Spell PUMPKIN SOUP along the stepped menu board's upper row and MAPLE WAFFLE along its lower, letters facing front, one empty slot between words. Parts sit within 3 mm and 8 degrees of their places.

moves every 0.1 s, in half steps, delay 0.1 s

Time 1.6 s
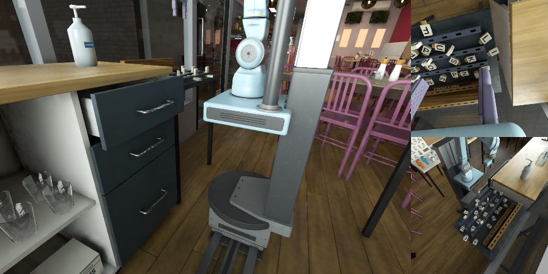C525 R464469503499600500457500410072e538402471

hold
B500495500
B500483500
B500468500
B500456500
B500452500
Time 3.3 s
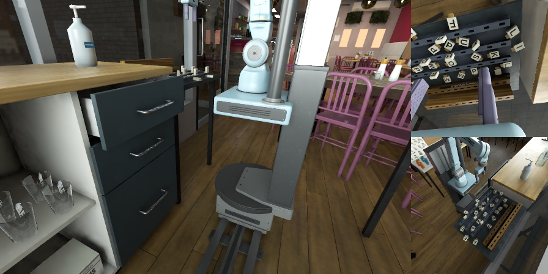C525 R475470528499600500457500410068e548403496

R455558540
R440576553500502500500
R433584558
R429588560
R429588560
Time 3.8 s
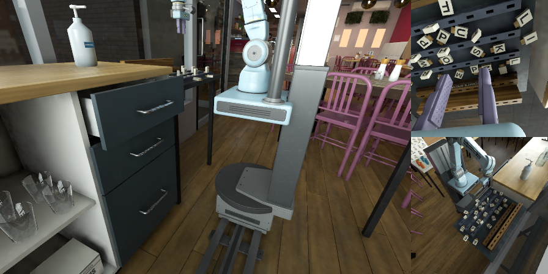C525 R460488541500600500457500410037e526409509

R428590562500502500500
R426592561
R429588560
R433584558
R441572551
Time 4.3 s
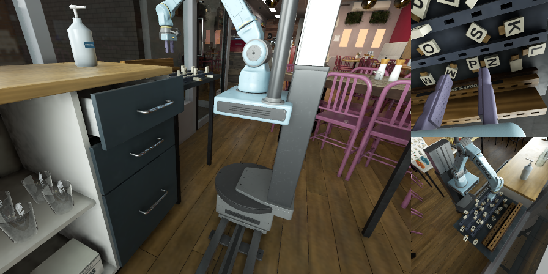C525 R441513558500600500456500410037e502426524

R457554537500502500500
R475536522
R489526510
R496516502
R497512501
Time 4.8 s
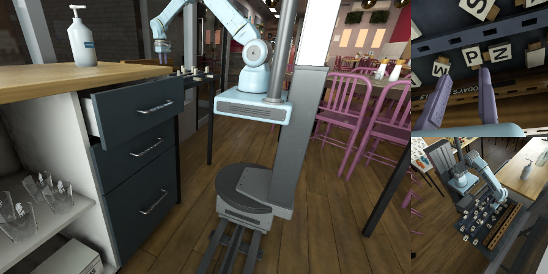C525 R433525565501600499455500411037e494435529

hold
hold
hold
hold
R511500502502498501521
R525500505502496501500
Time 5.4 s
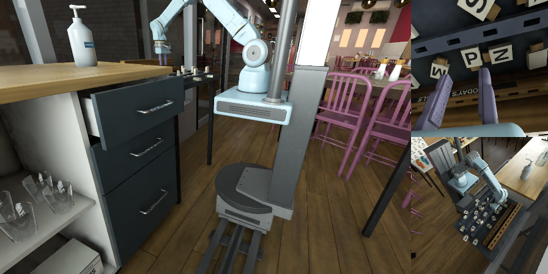C525 R433527565500600500456500410037e495435529

R555500514500488500500
R587500522500480500500
R615500529500476500500
R629504530502474501500
R632512533502472501500
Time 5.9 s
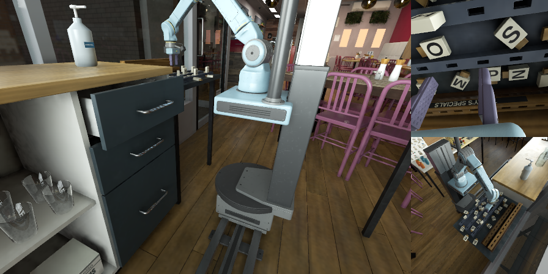C525 R454527570500600501470501405058e510425533

R622518529500474500500
R595522524500480500500
R563522515500486500500
R533528508
R511534504500498500500
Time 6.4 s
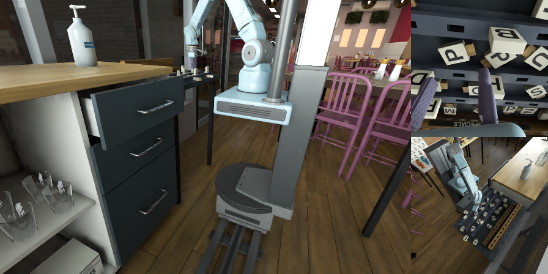C525 R481532576499600501489501401058e521421538

R500530500
R498518499
R500508500
hold
R500500500
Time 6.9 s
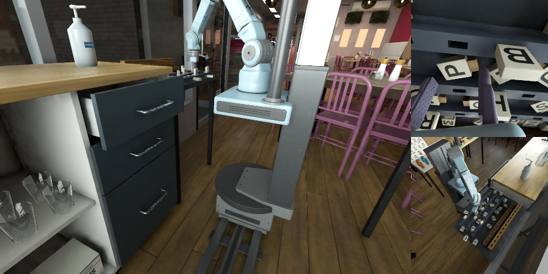C525 R481538577499600501489501401058e519424540

hold
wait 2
R500516500
R500530500500498500500
R499528502
R501516503
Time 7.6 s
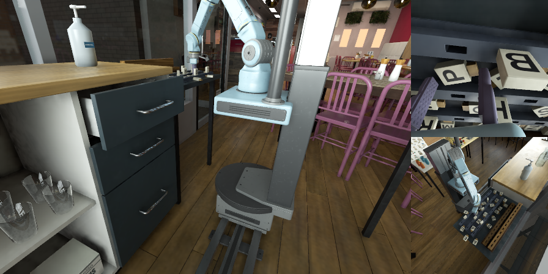C525 R481542577499600501490501400058e517426542

R501508503
R502504501500500500487
R502502501
hold
R499500502
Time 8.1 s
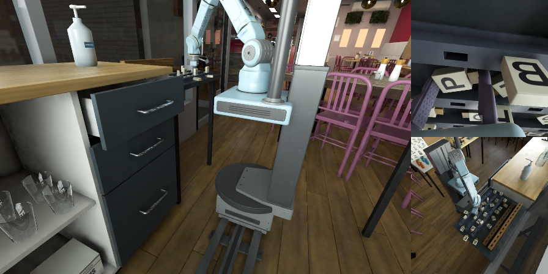C525 R481543577499600501490501400052e517427543

hold
hold
R500500500500500500490
hold
hold
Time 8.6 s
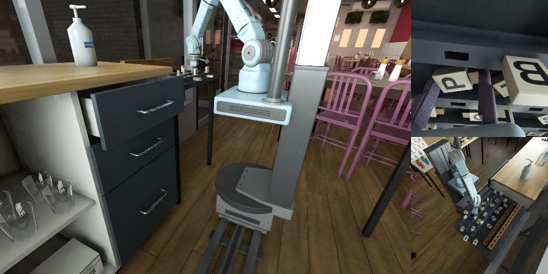C525 R481543577499600501490501400052e517427543

R500494500
R500484500
R500464500
R497448501
R489446503500490500500
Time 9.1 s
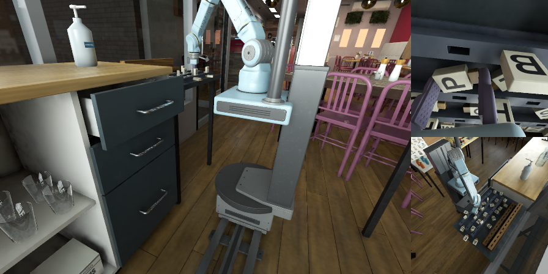C525 R481538577499600501490501401052e520423540

R479458508500478500500
R468480514501468498500
R466504514501464498500
R476530509498476499500
R491542504500490500500
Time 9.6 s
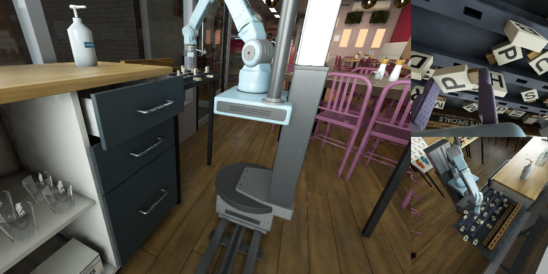C525 R474532580500600501514501401052e519425542

R500534500
R501522498
R500510500
R500506500500500500510
R500502500500500500506
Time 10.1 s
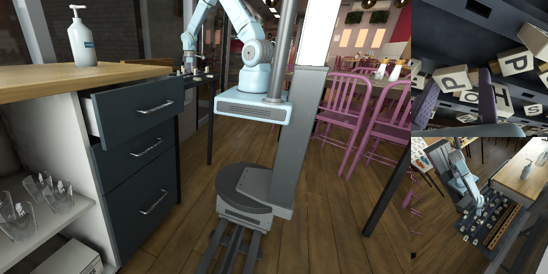C525 R474539580500600501516501401052e516428544

hold
hold
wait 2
R500494500
R501484498
R501472498500496500500
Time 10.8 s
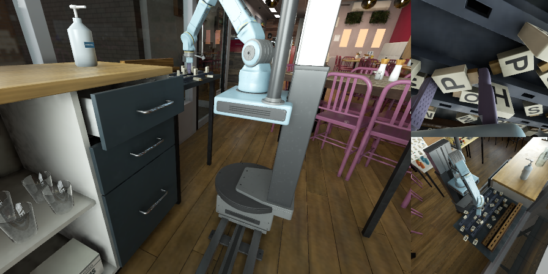C525 R474538580500600501516501401058e517427543

R500466500497488501479
R500472507495468504500
R502482515492446505500
R504490521491428507500
R503494523489414507500
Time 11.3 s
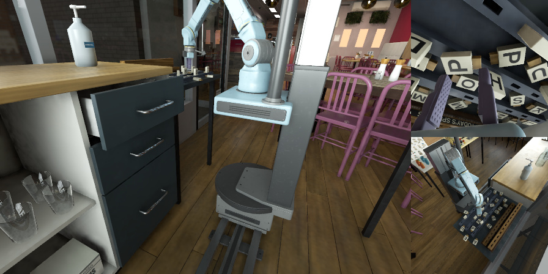C525 R474531583497600496553498415037e525426547

R504492524489410507500
R503492525490408508500
R504494524490410508500
R504494524489408507500
R504494521490422505500
